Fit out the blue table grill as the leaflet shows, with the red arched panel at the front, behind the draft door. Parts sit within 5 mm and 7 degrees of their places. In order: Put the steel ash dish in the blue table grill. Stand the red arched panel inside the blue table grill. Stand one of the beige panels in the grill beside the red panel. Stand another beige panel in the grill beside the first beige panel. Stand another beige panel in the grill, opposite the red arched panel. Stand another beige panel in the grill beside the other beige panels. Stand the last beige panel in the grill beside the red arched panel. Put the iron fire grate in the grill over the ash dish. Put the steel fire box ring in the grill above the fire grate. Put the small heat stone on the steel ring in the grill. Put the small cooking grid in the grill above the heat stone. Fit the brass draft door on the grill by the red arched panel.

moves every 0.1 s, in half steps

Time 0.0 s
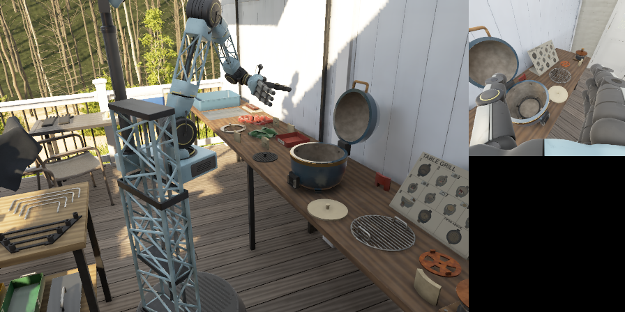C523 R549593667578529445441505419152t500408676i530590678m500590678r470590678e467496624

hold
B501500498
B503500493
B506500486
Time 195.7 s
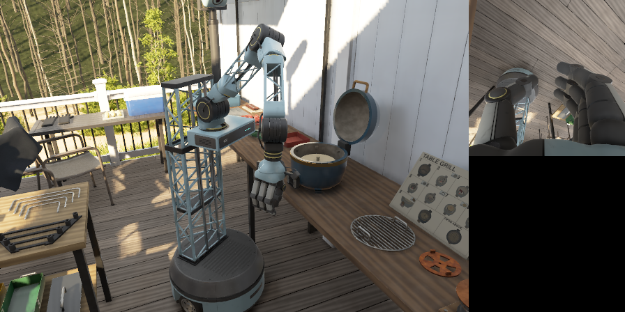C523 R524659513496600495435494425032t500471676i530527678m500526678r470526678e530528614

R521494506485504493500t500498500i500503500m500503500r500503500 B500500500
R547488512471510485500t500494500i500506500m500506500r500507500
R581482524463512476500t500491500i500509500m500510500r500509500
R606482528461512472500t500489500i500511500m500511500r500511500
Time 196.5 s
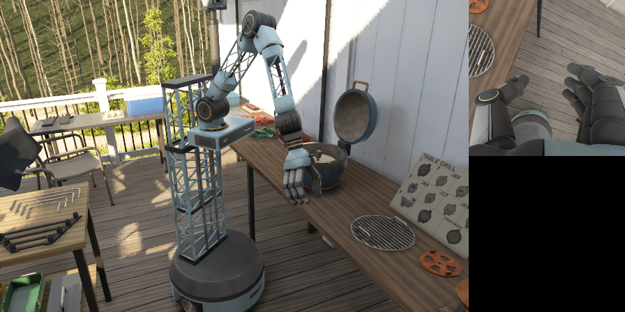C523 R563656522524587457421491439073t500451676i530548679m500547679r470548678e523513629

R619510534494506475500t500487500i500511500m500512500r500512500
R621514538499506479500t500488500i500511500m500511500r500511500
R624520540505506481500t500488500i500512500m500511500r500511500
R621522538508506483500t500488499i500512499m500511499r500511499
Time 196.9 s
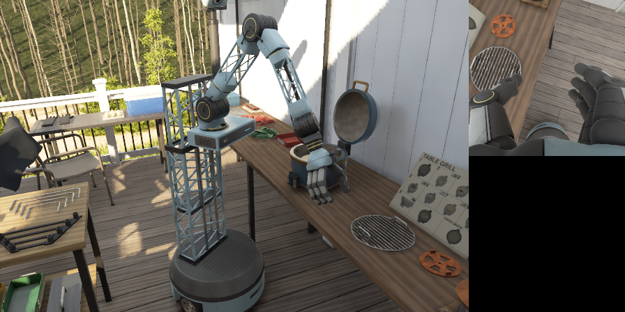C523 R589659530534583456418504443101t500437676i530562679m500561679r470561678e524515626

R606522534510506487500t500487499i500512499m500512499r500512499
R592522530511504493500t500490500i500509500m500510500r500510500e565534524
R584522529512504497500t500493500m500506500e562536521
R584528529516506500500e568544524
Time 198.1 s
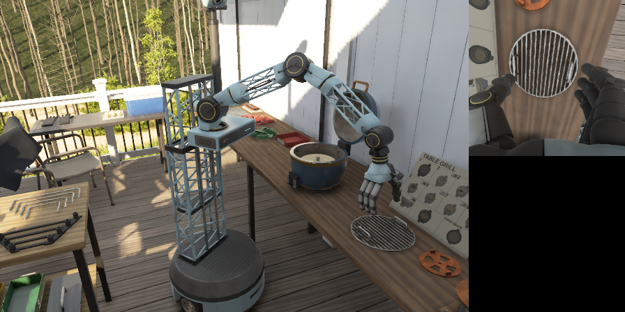C523 R644686552511599491407507463124t500425676i530573678m500572678r470573678e568558634

R543556519519510521500e518600442
R526548513514508514500
R512534504509504507500
R505516504
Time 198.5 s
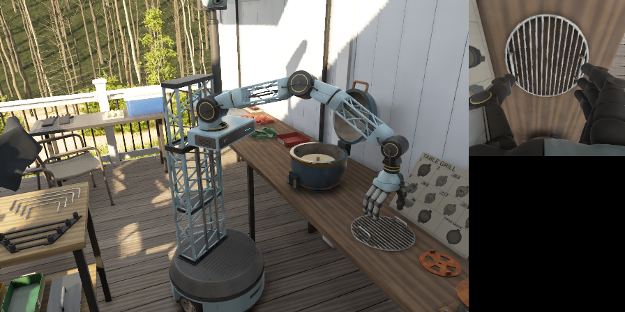C523 R648694554500600499405500467124t500425676i530572679m500572678r470573678e571576625

hold
R499500502500500500500
hold
R500500500
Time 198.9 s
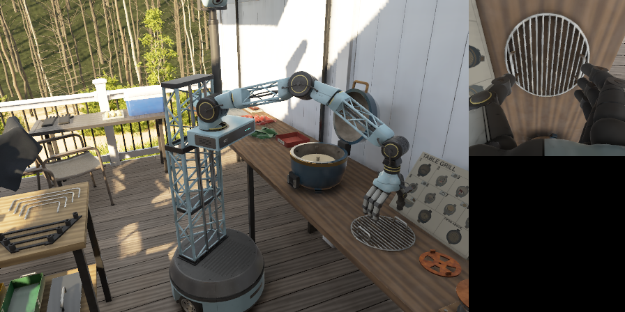C523 R648695554500600500405500467124t500425676i530572679m500572678r470573678e572577625

hold
hold
R498500499
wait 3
R500522500
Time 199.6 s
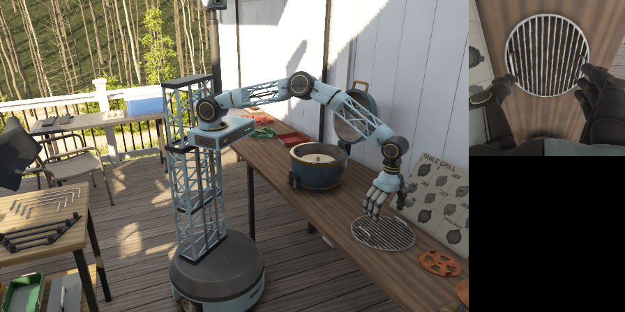C523 R648695554500600500405500467124t500425676i530572679m500572678r470573678e571577625

R500546503
R501564506
R501562506500498500500
R499554504
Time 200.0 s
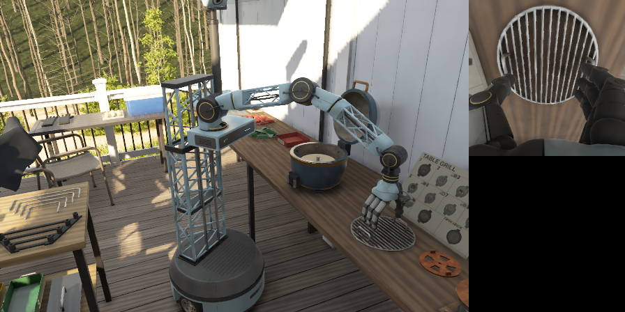C523 R648707555499600500406499467124t500425676i530572679m500572678r470573678e573584624

R499542502
R500532500
R500524500t500499500i500501500m500501500r500501500
R500514500t500495500i500505500m500505500r500504500
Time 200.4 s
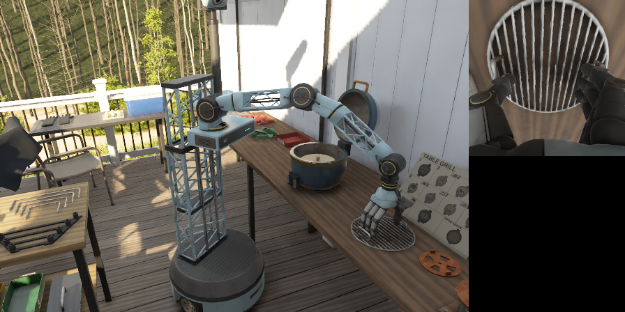C523 R648714555499600500406499467124t500425676i530573679m500572678r470573678e574590623

Rt500492500i500508500m500508500r500508500
Rt500490500i500510500m500510500r500510500
Rt500489500i500510500m500510500r500510500
Rt500490500
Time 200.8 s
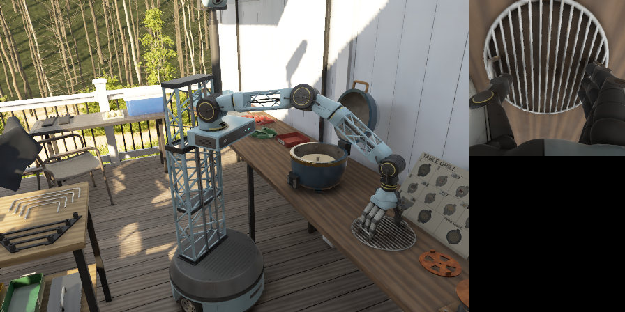C523 R648715555500600500406500467139t500420677i530582679m500582679r470582679e574590623

Rt500490498i500506499m500506499r500506499
Rt500486495i500506498m500506498r500507498
Ri500507497m500507497r500508497
Ri500508497m500508497r500509497
R500500500t500485494i500509497m500509497r500510497
R500488500t500484493i500510496m500510496r500511496
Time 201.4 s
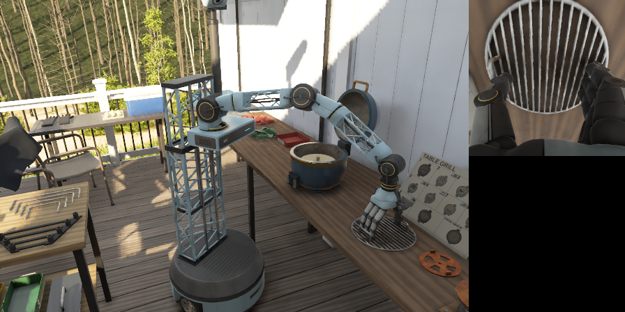C523 R648714555500600500406500467139t500420679i530582680m500582680r470582680e574589623

R500474500t500483493i500510496m500511496r500512496
R500450500t500482492i500511495m500512495r500512495
R500434500t500481492i500511495r500513494
R498436499t500480492i500512495m500513495r500514494
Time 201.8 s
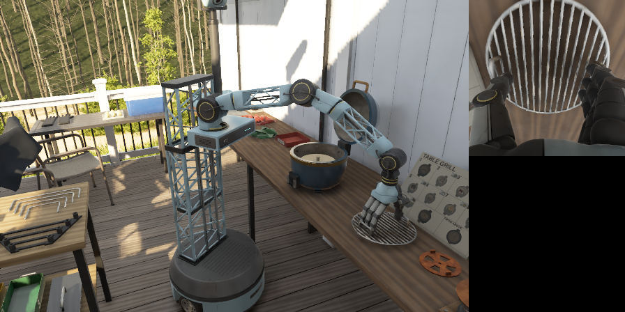C523 R648706555500600500406500467138t500421678i530583679m500583679r470583679e573584624

R498452499t500479492i500512495m500513495
R498474499500500500500t500478491i500513495m500513495r500514494
Rm500514495r500515494
R500496500t500477491i500514495
